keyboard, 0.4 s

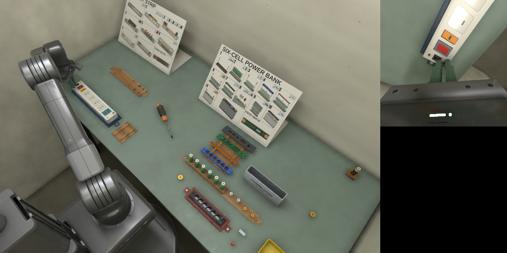R -585 1067 944, 0 100 0, -14 0 -99, 8. Base. Camera 1944, 1 84 54, 100 -1 0

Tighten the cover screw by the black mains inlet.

> r1 e35 x7
